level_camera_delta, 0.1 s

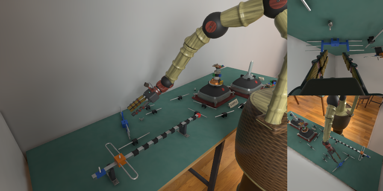R -95 573 896, -79 54 -29, 34 1 -94, 54. Base. Camera 1432, -2 47 88, 100 5 0

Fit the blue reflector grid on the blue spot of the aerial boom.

R499496500506499483500 B500500500
